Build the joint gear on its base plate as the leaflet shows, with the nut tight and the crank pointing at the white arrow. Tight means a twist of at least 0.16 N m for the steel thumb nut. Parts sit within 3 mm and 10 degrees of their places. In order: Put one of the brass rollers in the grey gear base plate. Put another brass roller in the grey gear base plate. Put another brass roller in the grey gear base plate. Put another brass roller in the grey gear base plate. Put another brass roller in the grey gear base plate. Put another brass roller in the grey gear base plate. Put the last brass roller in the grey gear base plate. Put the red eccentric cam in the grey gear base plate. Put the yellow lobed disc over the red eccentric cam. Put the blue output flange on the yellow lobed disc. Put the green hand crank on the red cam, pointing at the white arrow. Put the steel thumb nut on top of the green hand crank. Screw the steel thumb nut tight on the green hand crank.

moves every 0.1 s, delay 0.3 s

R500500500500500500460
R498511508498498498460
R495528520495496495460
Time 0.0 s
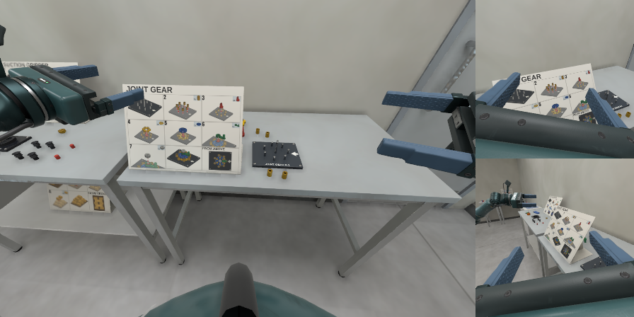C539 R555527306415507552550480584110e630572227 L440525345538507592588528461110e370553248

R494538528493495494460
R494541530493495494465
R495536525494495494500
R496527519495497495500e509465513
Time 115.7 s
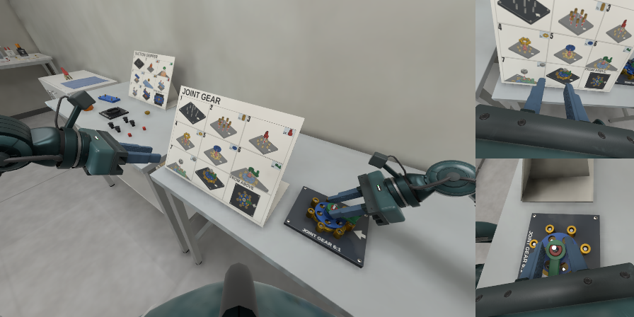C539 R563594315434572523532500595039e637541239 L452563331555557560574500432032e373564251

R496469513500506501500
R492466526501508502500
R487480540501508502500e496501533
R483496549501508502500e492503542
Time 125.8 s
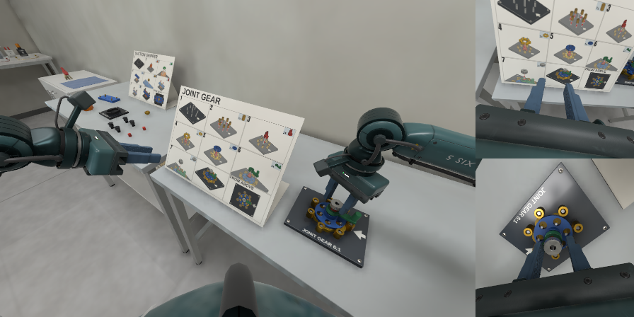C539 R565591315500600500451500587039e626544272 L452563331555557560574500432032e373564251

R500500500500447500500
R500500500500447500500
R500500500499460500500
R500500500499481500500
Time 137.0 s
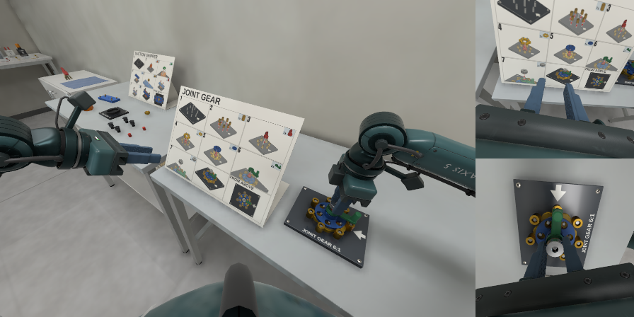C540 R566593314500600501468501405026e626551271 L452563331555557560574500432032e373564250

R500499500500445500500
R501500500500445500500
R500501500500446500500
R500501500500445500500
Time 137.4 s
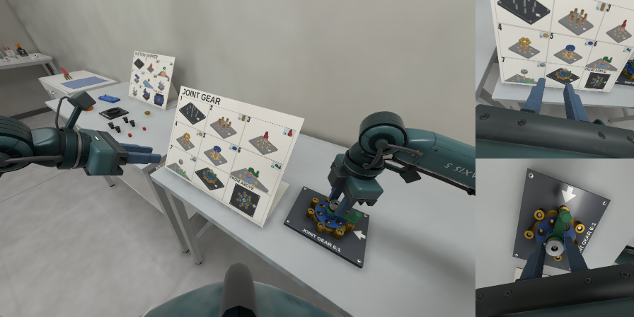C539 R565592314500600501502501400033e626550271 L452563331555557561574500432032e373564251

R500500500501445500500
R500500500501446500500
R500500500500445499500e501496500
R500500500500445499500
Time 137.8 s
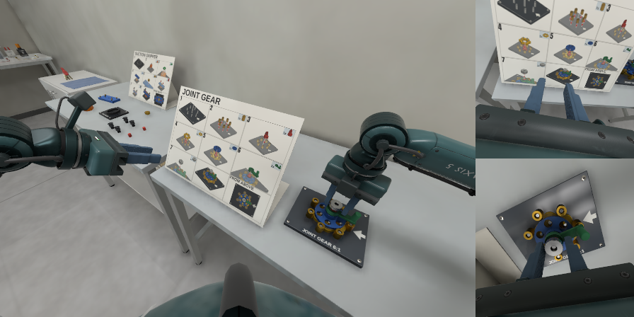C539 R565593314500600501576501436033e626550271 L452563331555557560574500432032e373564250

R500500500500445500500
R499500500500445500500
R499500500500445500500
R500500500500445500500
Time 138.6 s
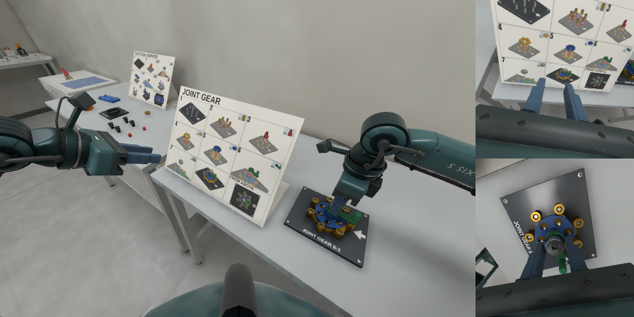C539 R565593314499600501556500583033e627549270 L452563331555557560574500432032e373564250

R500500500500445500500
R500500500500446500500
R500500500500446500500
R500500500500445500500
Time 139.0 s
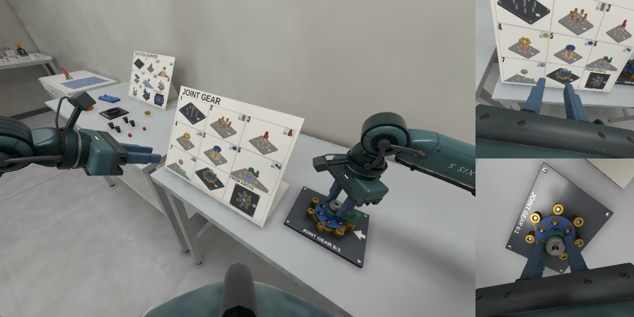C539 R565593314498600501475499597033e627548270 L452563331555557561574500432032e373564251

R500500500500445499500
R500500500501445499500
R501500500501445500500
R501500500500449500500
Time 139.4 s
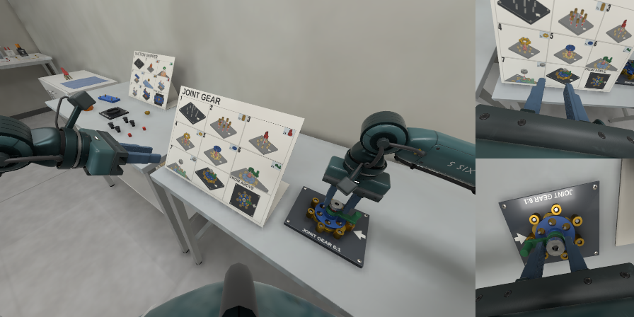C539 R565592314498600500411499546033e626548271 L452563331555557560574500432032e373564251

R500500500500469500500
R500500500500490500500
R500500500
hold
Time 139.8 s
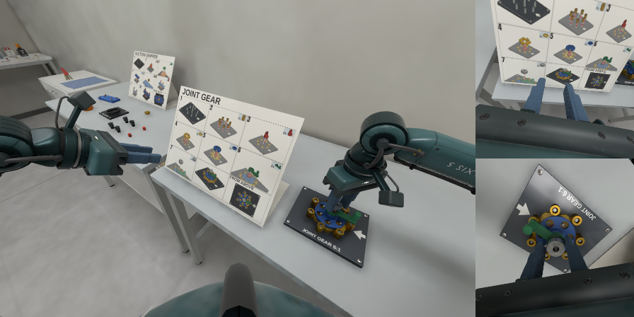C539 R566592314499600500406499467033e626548271 L452563331555557560574500432032e373564251

R500500500500504500467
R500500500500521500500
R500500500500541500500e500498500
R501500501499550500500
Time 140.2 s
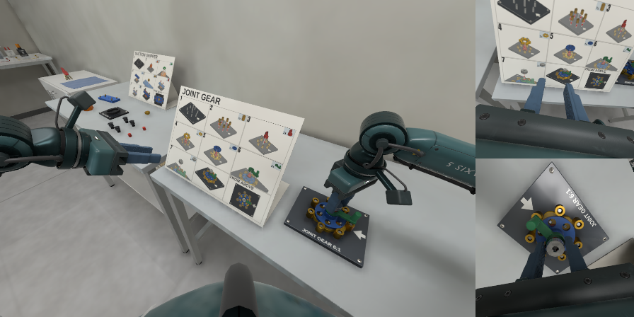C539 R565592314499600500409499458033e626549271 L452563331555557560574500432032e373564251

R501500501499551500500
R501500501500551500500
R501500501500551500500
R502500501500551500500
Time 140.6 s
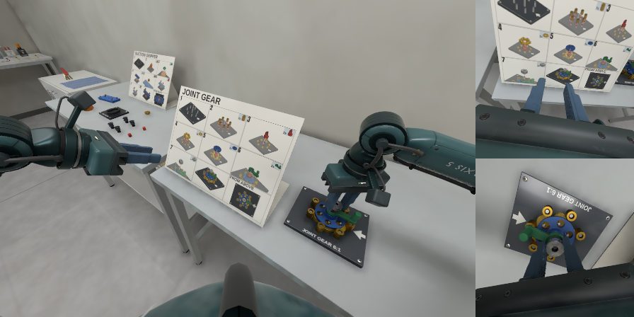C539 R565593314499600499400499509027e626548271 L452563331555557561574500432032e373564251

R502500501500551500500e503497497
R502500500500551500500
R502500500500552500500
R502500500500552500500
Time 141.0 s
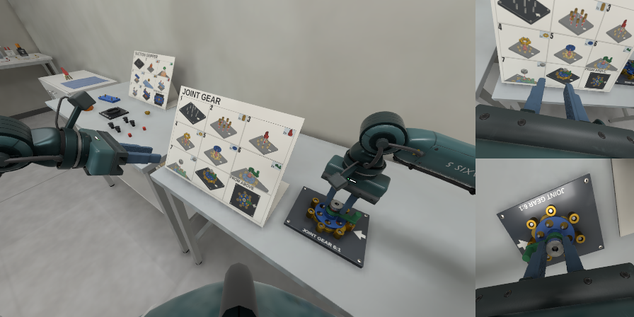C539 R565593314498600500428499569027e626549271 L452563331555557560574500432032e373564251

R502500500500551500500
R502500500499551500500
R502500499499551500500
R502500499499551500500
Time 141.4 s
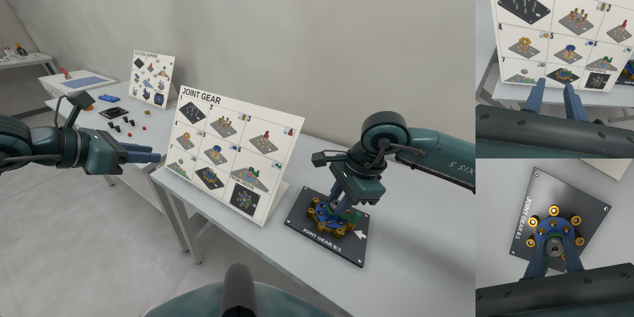C539 R565592314498600501508499600027e627548270 L452562331555557560574500432032e373564251

R502500499499551500500e501498499
R502500499499551500500
R502500499499551500500
R502500499499551500500
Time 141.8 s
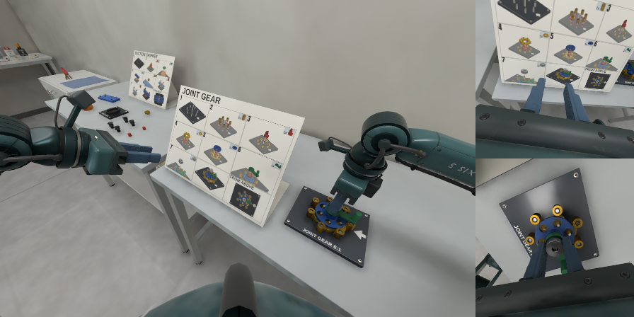C540 R565592314498600502576500565027e627549270 L452562331555557560574500432032e373564251

R502499498499551501500
R501499498499551501500
R501499498499551501500
R501499499499551501500e500498500
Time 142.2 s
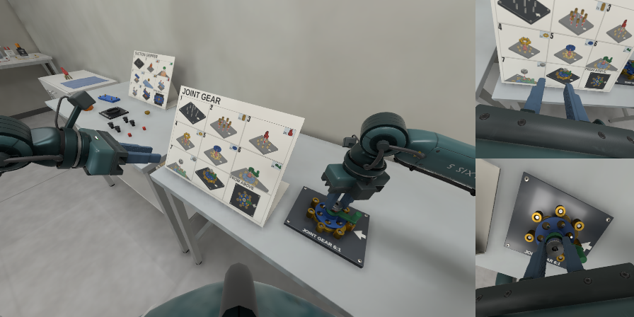C539 R565593314500600503600501493027e626549270 L453563331555557560574500432032e373564250

R501499499499551501500
R501499499499551500500
R500499499500551500500
R500499499500551500500
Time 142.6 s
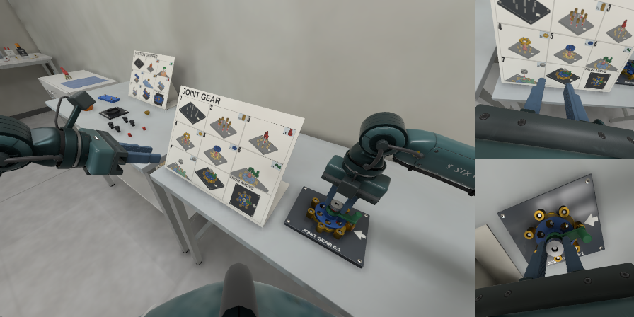C540 R565593314500600502566501425027e626550271 L452563331555557560574500432032e373564250

R500499499499548500500
R500499499500530500500
hold
R500499500
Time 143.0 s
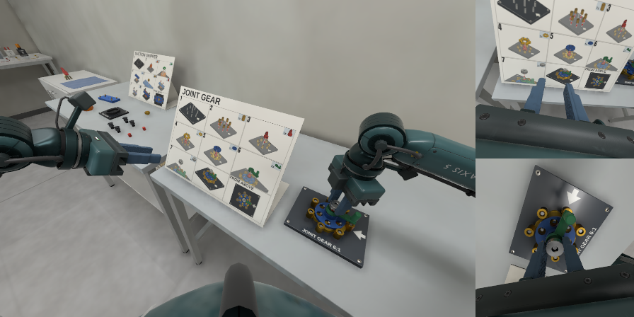C539 R565593314500600501494501400027e626550271 L452563331555557560574500432032e373564250

hold
hold
hold
hold
R500498499
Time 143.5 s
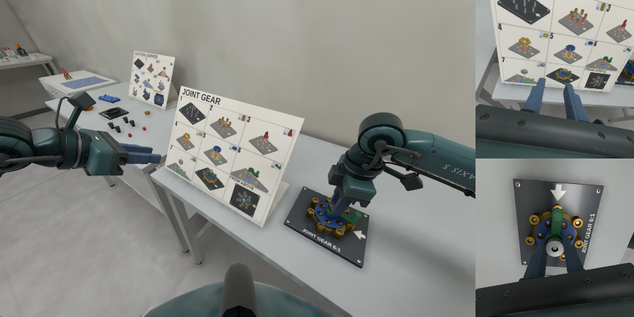C539 R565593314501600501468501405027e626551271 L452563331555557560574500432032e373564250

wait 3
R500498500500477500514e501495500
R500498500500453500506
R500499500500445500500
R500501500500445500500
R500501500500445500500
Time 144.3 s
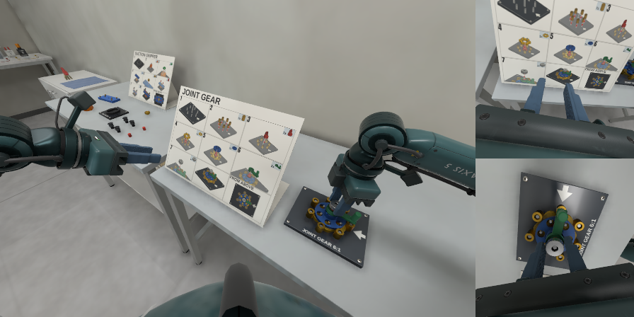C539 R566592314500600501492501400037e626550271 L452563331555557561574500432032e373564251

R500500500500445500500
R500500500500444500500
R500500500500444499500
R500500500501445499500e500496500
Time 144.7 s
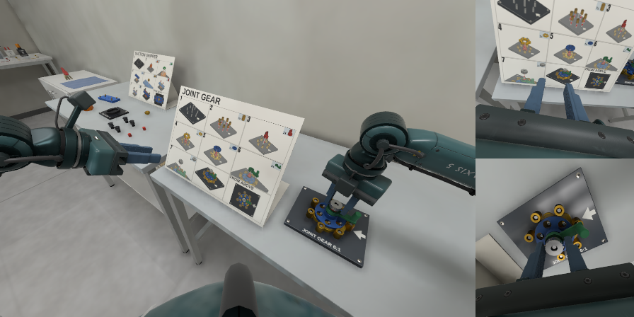C539 R565592314500600501569501428033e626550271 L452563331555557560574500432032e373564251

R500500500501445500500
R500500500500444500500
R500501500500444500500
R500500500500445500500
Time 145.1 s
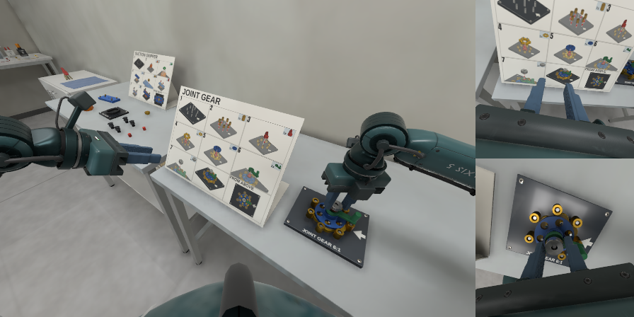C539 R565593314500600502600500505033e626549271 L452563331555557560574500432032e373564250

R500500500500445500500
R500500500500445500500
R500500500500445500500
R500500500500444500500
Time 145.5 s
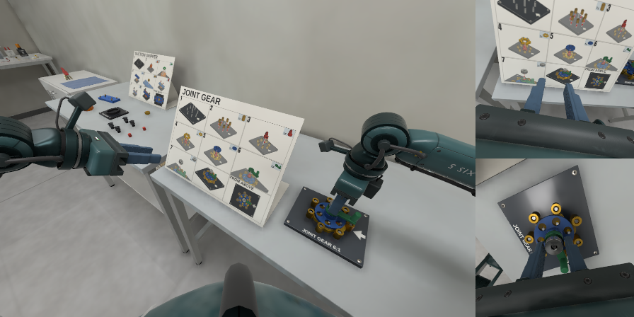C539 R566593314499600501562500578033e627549270 L452563331555557560574500432032e373564250

R499500500501444500500e501495500
R500500500501445500500
R500500500500445500500
R500500500500445500500
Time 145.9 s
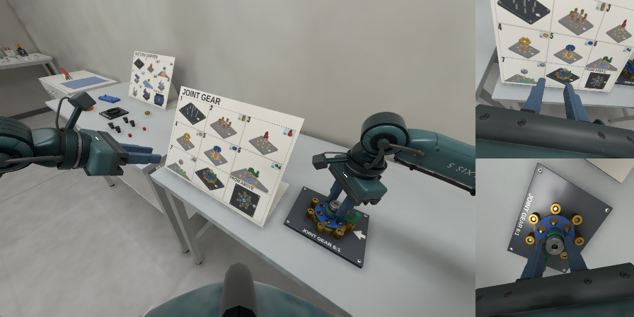C539 R565593314498600500482499598033e626549270 L452563331555557561574500432032e373564250

R500500500500445500500
R501500499500444499500
R500500500501444499500
R500500500501445500500
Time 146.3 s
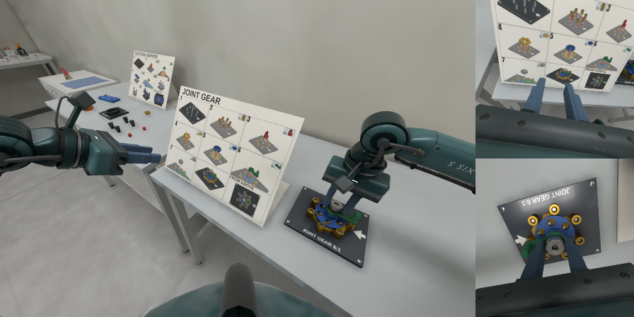C539 R565592314498600500414499552033e627548270 L452563331555557560574500432032e373564251

R500500500500449500500
R500500500500468500500
R500500500500489500500
hold
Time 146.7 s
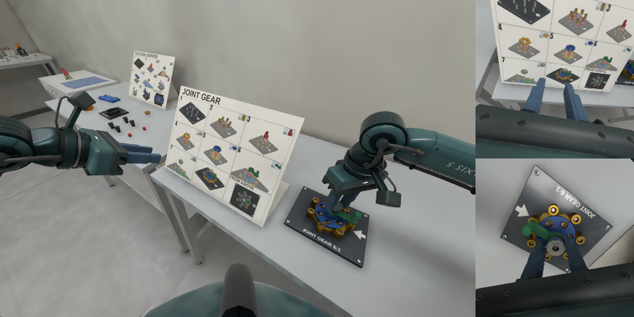C539 R566592314499600500404499471033e626548271 L452563331555557560574500432032e373564251

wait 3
R500501500
hold
R500501500
hold
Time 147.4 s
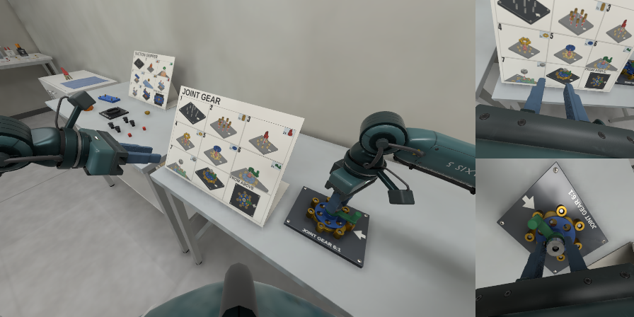C539 R566592314499600500412499453033e626549271 L452563331555557560574500432032e373564251

hold
R500500500500522500467
R500500500500544500500e500497500
R500500500499550500500
R500500500499551500500
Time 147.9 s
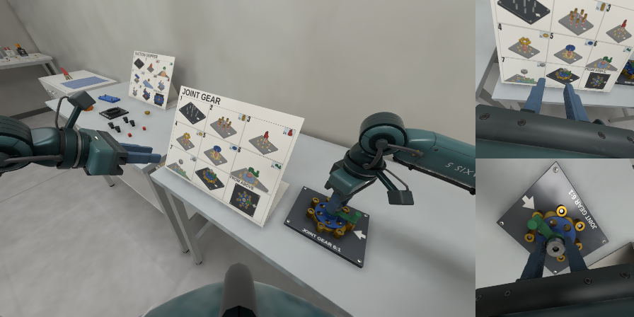C539 R566593314499600500412499453033e626549271 L452563331555557560574500432032e373564251

R500500500500552500500
R501500501500552500500
R502500501500551500500
R502500500500551500500
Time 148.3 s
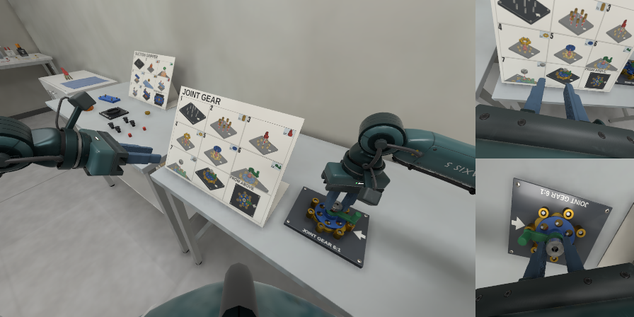C539 R565593314499600499403499523027e626549271 L453563331555557561574500432032e373564250

R502500500500552500500
R502500500500552500500e502497498
R502500500499551500500
R502500500499551500500
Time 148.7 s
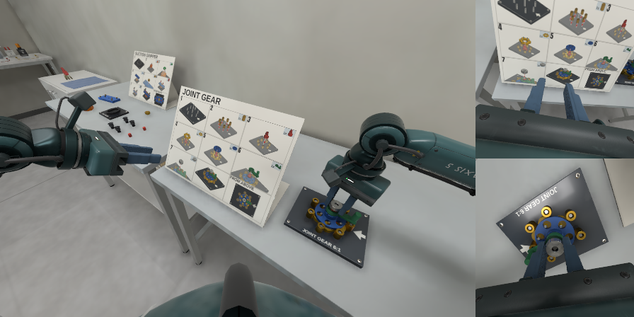C539 R565593314498600500448499585027e627549270 L453563331555557560574500432032e373564250

R502500500499552500500
R502500499499552500500
R502500499499551500500
R502500499499551500500
